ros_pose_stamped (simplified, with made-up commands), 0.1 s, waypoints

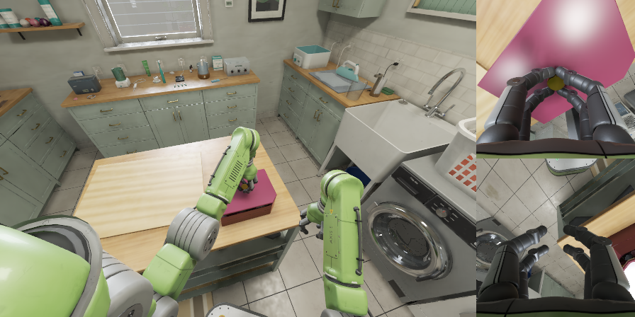R 451 -178 115, 0 0 -100, 9 100 0, 24, tips 18 -20 147, 18 20 147, -18 20 147, -18 -20 146. L 560 99 126, -1 0 -100, -23 -97 1, 0, tips 19 7 145, 18 -8 145, -18 -9 145, -18 10 146. Base. Head 15 45. Camera 130 3 746, 67 19 -71, 26 -97 -1
right_pose: {position: {x: 0.4511, y: -0.1780, z: 0.1154}, orientation: {x: 0.047, y: 0.999, z: -0.001, w: 0.001}}
right_gripper: {position: 0.0244}
right_thumb: {thumb_x: 0.0182, thumb_y: -0.0205, thumb_z: 0.1469}
right_index: {index_x: 0.0184, index_y: 0.0199, index_z: 0.1469}
right_middle: {middle_x: -0.0184, middle_y: 0.0204, middle_z: 0.1466}
right_ring: {ring_x: -0.0184, ring_y: -0.0201, ring_z: 0.1463}
left_pose: {position: {x: 0.5601, y: 0.0992, z: 0.1260}, orientation: {x: 0.993, y: -0.117, z: -0.004, w: 0.003}}
left_gripper: {position: 0.0000}
left_thumb: {thumb_x: 0.0193, thumb_y: 0.0066, thumb_z: 0.1449}
left_index: {index_x: 0.0184, index_y: -0.0079, index_z: 0.1447}
left_middle: {middle_x: -0.0184, middle_y: -0.0092, middle_z: 0.1453}
left_ring: {ring_x: -0.0184, ring_y: 0.0101, ring_z: 0.1455}
base: {forward: 0.0000, left: 0.0000, turn_left: 0.000}
head: {pan: 0.261, tilt: 0.786}

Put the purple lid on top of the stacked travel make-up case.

right_pose: {position: {x: 0.4510, y: -0.1790, z: 0.1162}, orientation: {x: 0.046, y: 0.999, z: 0.000, w: 0.001}}
right_gripper: {position: 0.0252}
right_index: {index_x: 0.0184, index_y: 0.0197, index_z: 0.1469}
right_middle: {middle_x: -0.0184, middle_y: 0.0210, middle_z: 0.1467}
right_ring: {ring_x: -0.0184, ring_y: -0.0200, ring_z: 0.1462}
left_pose: {position: {x: 0.5604, y: 0.0988, z: 0.1143}, orientation: {x: 0.994, y: -0.110, z: -0.007, w: 0.006}}
left_thumb: {thumb_x: 0.0183, thumb_y: -0.0015, thumb_z: 0.1418}
left_index: {index_x: 0.0184, index_y: 0.0039, index_z: 0.1396}
left_middle: {middle_x: -0.0184, middle_y: 0.0047, middle_z: 0.1394}
left_ring: {ring_x: -0.0184, ring_y: -0.0039, ring_z: 0.1395}
base: {forward: -0.0003, left: 0.0007, turn_left: 0.000}
head: {pan: 0.258, tilt: 0.784}
